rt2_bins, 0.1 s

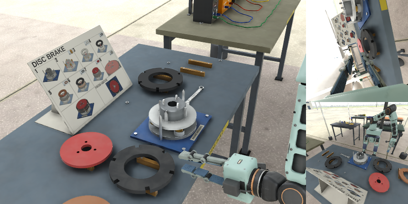R 518 336 136, 96 -17 -22, -22 3 -98, 32. Base. Camera 274 969 758, 41 -74 -53, -88 -47 -3

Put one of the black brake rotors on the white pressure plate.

0 129 128 117 129 128 128 189 128 128 128
